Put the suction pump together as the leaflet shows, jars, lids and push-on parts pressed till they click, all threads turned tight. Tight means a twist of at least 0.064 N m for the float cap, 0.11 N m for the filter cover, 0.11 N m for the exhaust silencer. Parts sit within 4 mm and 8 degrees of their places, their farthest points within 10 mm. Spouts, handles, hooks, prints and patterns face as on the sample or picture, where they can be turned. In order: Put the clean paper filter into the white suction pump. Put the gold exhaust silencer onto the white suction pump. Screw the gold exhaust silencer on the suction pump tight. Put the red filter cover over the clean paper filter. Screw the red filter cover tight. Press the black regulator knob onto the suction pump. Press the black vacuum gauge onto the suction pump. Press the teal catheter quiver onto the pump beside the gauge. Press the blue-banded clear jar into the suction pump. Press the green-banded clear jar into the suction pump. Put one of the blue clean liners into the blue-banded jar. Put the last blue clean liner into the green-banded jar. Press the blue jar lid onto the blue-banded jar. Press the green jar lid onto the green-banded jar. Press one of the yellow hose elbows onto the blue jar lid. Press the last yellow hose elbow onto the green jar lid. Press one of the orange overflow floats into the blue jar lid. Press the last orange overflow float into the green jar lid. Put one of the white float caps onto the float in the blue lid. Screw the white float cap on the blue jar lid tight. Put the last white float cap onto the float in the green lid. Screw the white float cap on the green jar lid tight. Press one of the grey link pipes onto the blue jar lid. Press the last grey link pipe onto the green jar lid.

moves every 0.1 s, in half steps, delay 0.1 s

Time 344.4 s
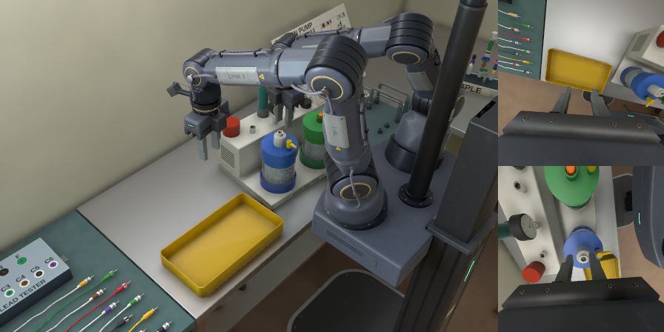C541 R531717547500600500566500424030e594629510 L480699491501600500557500582039e543616451

R564496581500464500500e520466550
R567502587500468500500e520468555
R570506589500472500500e519470560
R570508589500474500500e516476563
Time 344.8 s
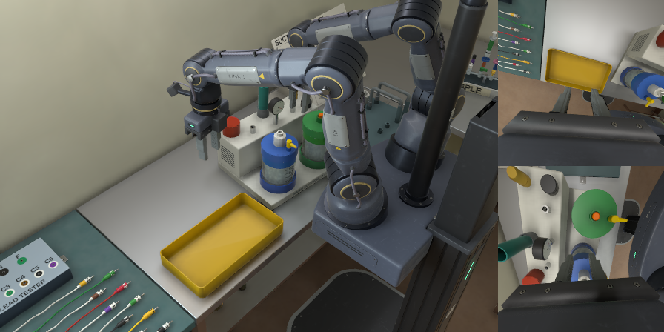C541 R544717565500600500583500444030e599621522 L481699491501600500557500582039e543616451

R569510588500476500500
R570512589501476499500
R570514589501478499500
R569516588500478500500
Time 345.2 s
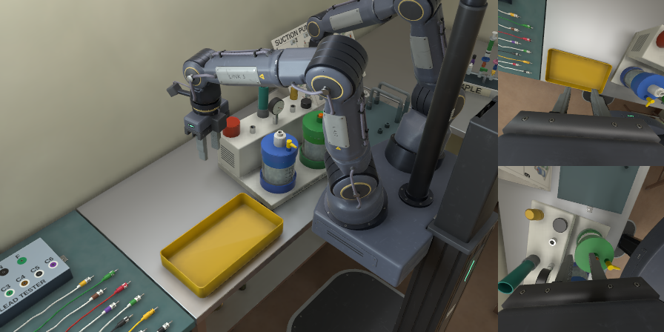C541 R559719585500600500592500460030e602617537 L480699491501600500557500582039e543616451

R566518585500480500500
R567520587501480501500
R569520588501480501500
R567520587501478499500e504506568
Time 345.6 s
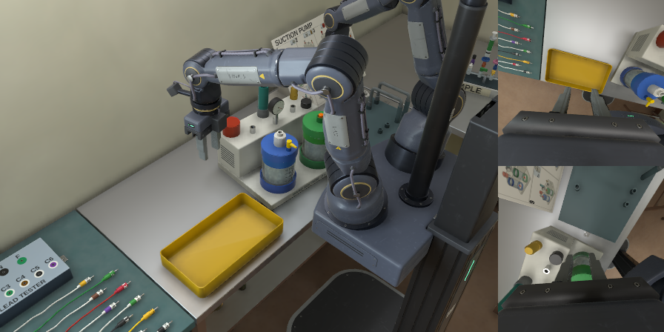C541 R573724604500600500597500475030e605616553 L480699491500600500557500582039e543616451

R566522585501478499500e500512567
R566526585500478500500
R566528583501478501500
R567530584503478500500
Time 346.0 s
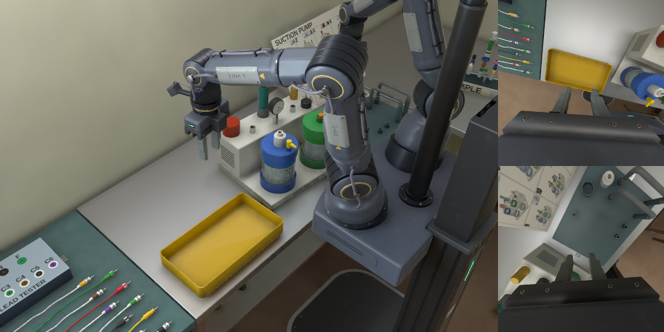C541 R588729623500600499600500491030e607620569 L481699491500600500557500582039e543616451

R564532581501476499500
R563538583500474500500
R563542583500472500500
R561546576501468501500
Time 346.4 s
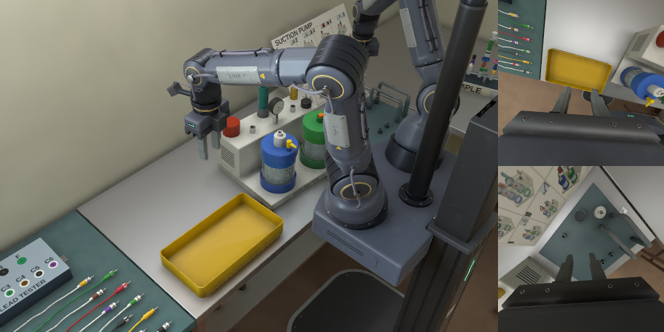C541 R601737641500600499600500510030e609627586 L481699491500600500557500582039e543616451

R556552569501466501500
R544550555501466501500
R532548539500468500500
R517536520501478499500e498528530
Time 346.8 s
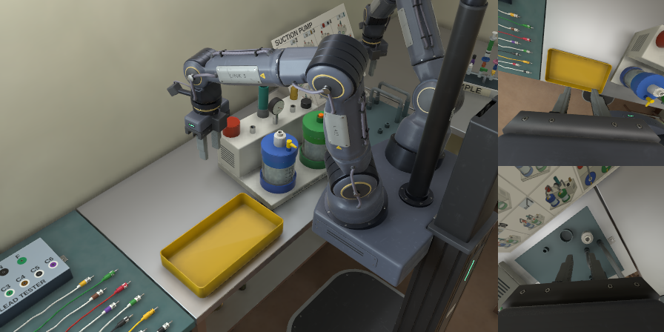C541 R612748655500600499594501535030e613636600 L481698491500600500557500582039e543616451

R509528511503486500500e496522520
R506534505501492501500
R507548504
R503546503
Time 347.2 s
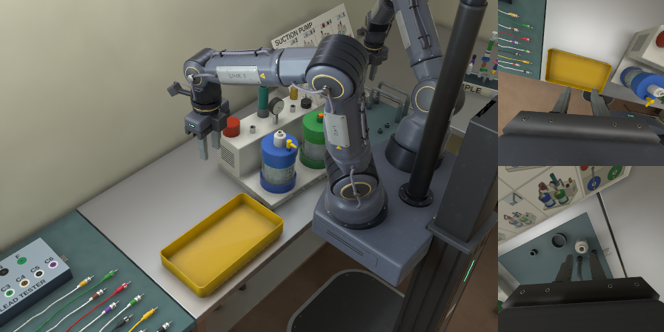C541 R614757658500600500590500544030e612642605 L481699491500600500557500582039e543616451

R501534499
R501516499
hold
hold
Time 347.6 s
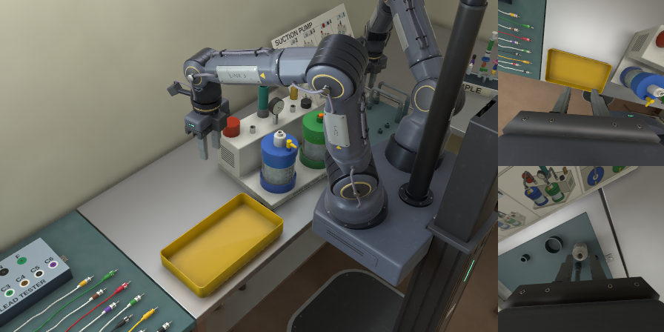C541 R614763658500600500590500544030e612645607 L481698491500600500557500582039e543616451

hold
hold
R500498497
R498498496
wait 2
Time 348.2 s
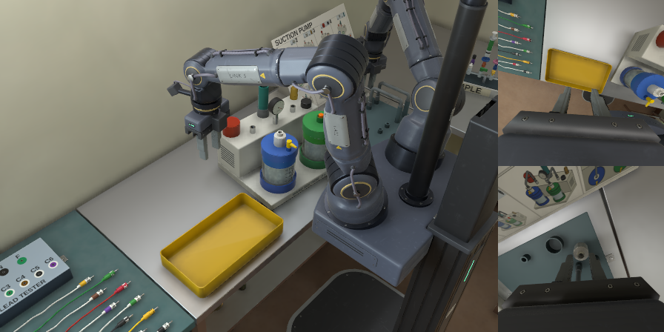C541 R614763658500600500590500544030e612645607 L481699491500600500557500582039e543616451

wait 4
R501510499
R501520499
R501524499
R500520497
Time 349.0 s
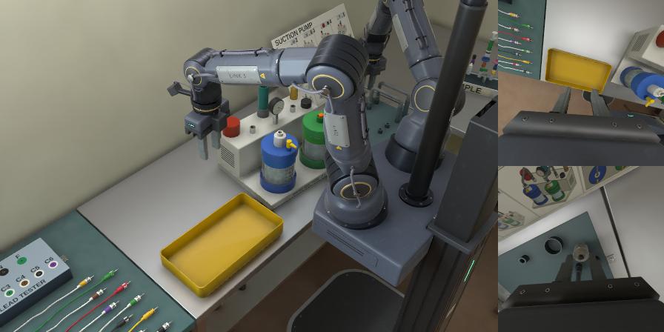C541 R614766658500600500590500544030e611647609 L481699491500600500557500582039e543616451

hold
R501502499
hold
R501498499500500500496
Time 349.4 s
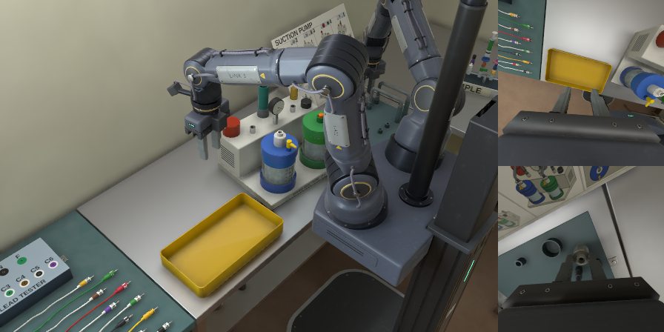C541 R614768658500600500590500544030e611648610 L481698491500600500557500582039e543616451

R501498499
hold
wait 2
R501498499500500500496
hold
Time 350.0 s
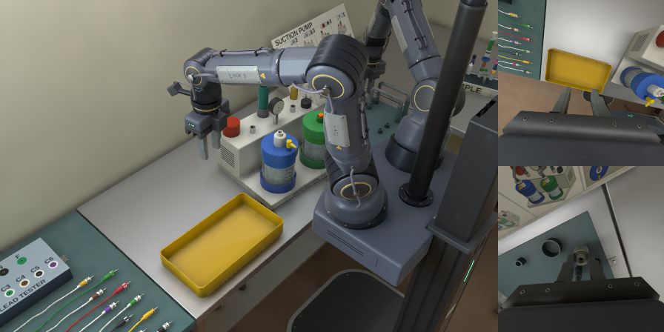C541 R614768658500600500590500544022e611648609 L481698491500600500557500582039e543616451

R501498499500500500496
hold
R501500499500500500496
hold
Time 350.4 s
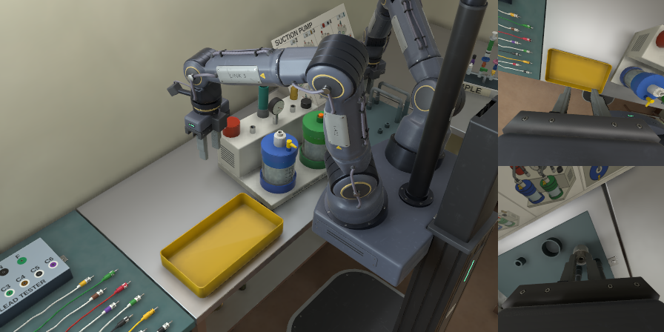C541 R614768658500600500590500544018e611648609 L481698491500600500557500582039e543616451

R501500499500500500496
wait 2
R501482499
R500462497
R500436497500494500500
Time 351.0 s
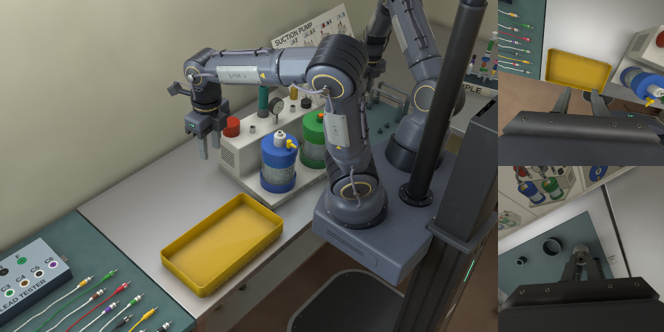C541 R614765658500600500590500544017e612645608 L481699491500600500557500582039e543616451

R498416493500488500500
R494402486500484500500
R487398478500480500500e512440441
R479400463500478500500
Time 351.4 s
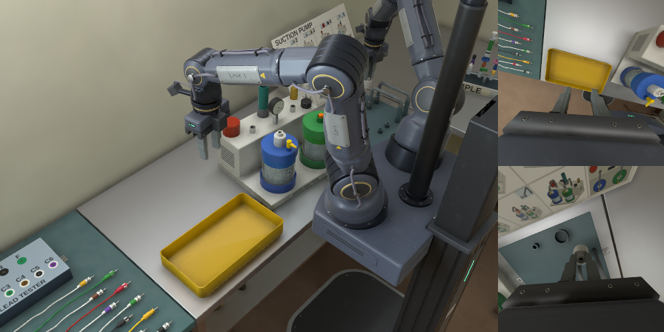C541 R612744655500600500584500554017e615633597 L481698491500600500557500582039e543616451

R473410452500478500500
R465420440500478500500
R459432432499478499500
R453440423499480499500
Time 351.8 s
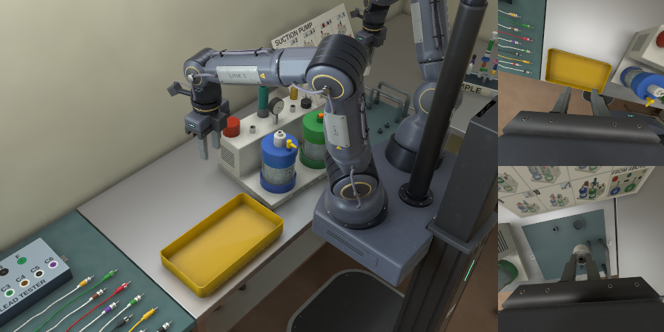C541 R605727643500600500574500567017e621621582 L481699491500600500557500582039e543616451

R451448416500482500500
R451458414500482500500
R448464414499482501500
R447472412497482500500
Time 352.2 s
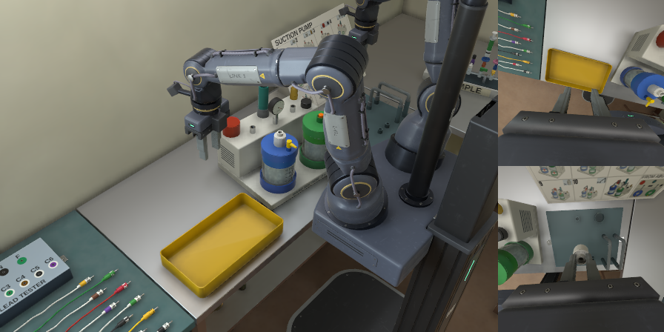C541 R594717625500600501564500577017e630615570 L481699491500600500557500582039e543616451

R447476410499482499500
R446478410500484500500
R446482410499484501500
R446486410499482501500e500494479
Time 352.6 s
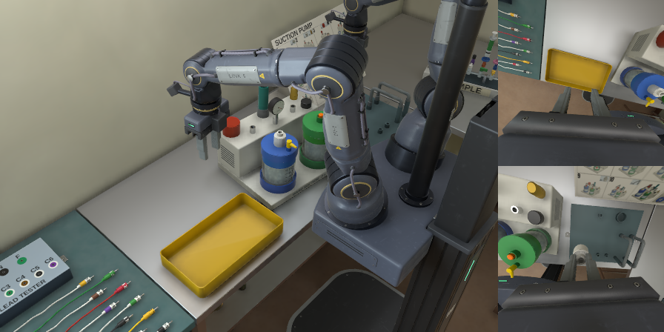C541 R581713605500600500554500584017e635614565 L481699491500600500557500582039e543616451

R445490408500482500500
R445492406500480500500
R448496408499478501500
R447500410499476501500
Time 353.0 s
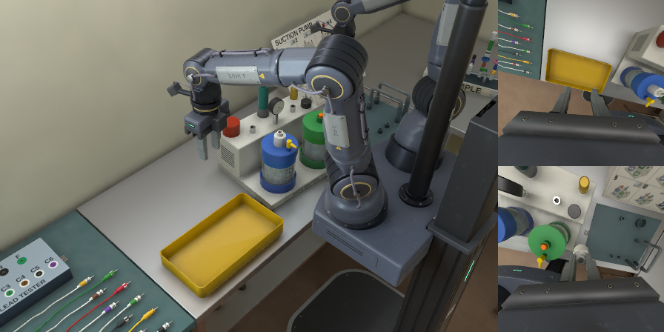C541 R569711585500600501540499592017e632613560 L481699491500600500557500582039e543616451

R450504415500474500500
R462506434500474500500
R476506455499476501500
R487506475499482501500
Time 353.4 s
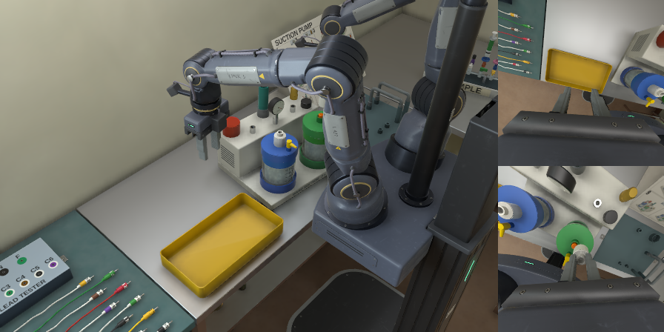C541 R560713571500600501522499598017e626612557 L480699491500600500557500582039e543616451

R495508488499490501500
R500514494
R501518499
R501512499
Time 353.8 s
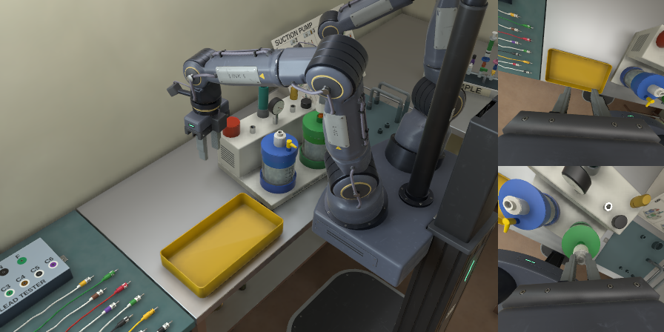C541 R559716569500600500518500598017e623613557 L481699491500600500557500582039e543616451

R503504500500498500500
R503500500
R503498500500500500500
hold
hold
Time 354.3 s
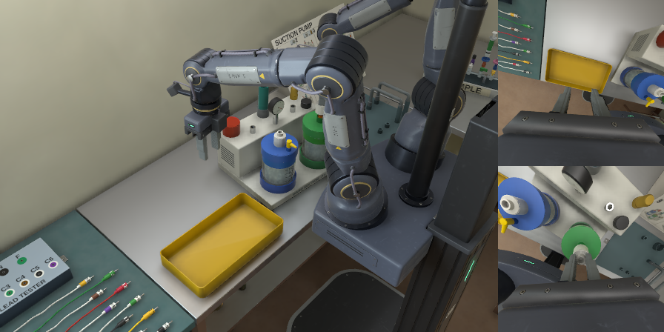C541 R559716569500600500517500599017e622613557 L481699491500600500557500582039e543616451

R503500500
hold
hold
hold
hold
hold
R506500500
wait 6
R503502500
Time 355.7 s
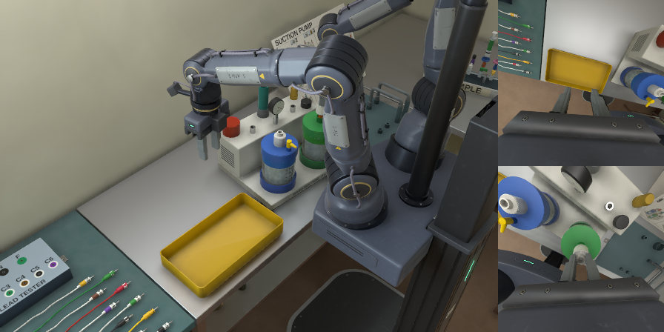C541 R559716569500600500517500599017e623613557 L481699491500600500557500582039e543616451

R503506500
R504514498
R504520498
R503522500
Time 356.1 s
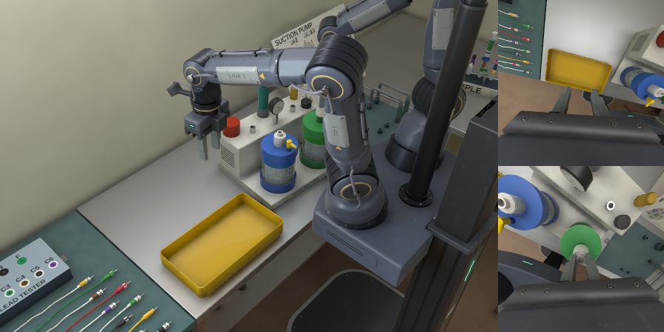C541 R560719569500600500517500598017e621613557 L481699491500600500557500582039e543616451

R501520499
R501510499
hold
hold
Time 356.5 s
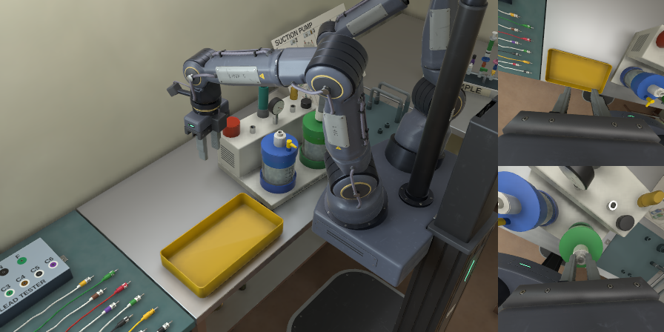C541 R559722569500600500517500599017e619613557 L481699491500600500557500582039e543616451

R504502498500546500500e492500482
R504502498500592500500
R504502498500608500500
R504502498500610500500
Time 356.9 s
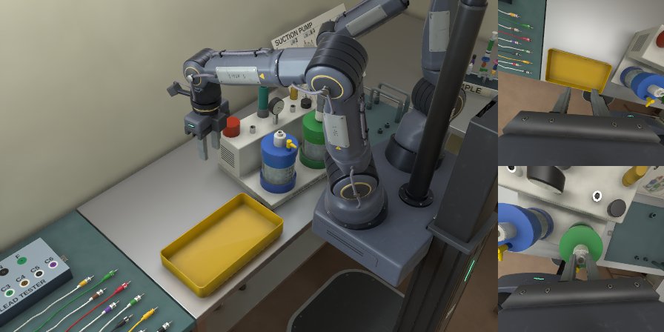C541 R559722569500600500565500576017e617613552 L481699491500600500557500582039e543616451

R504502498500612500500e483500458
R504502498500610500500
R504502498500610500500
R504502498500612500500
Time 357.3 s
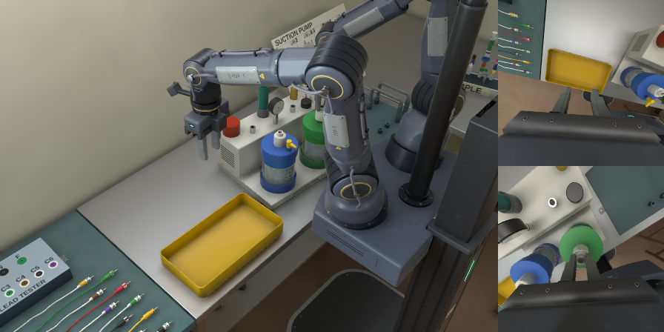C541 R559722569500600500600500505017e614613544 L480699491500600500557500582039e543616451

R504502498500612500500
R504502498500612500500e474512445
R504502498500612500500
R504502498500608500500
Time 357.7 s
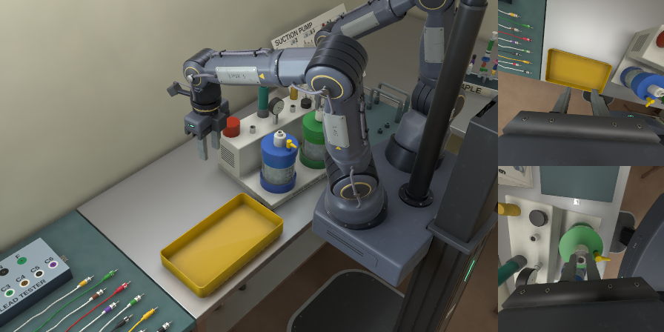C541 R559722569500600500571500430017e609615533 L480699491501600500557500582039e543616451

R504502498500610500500
R504502498500604500500
R503502500500564500500
hold
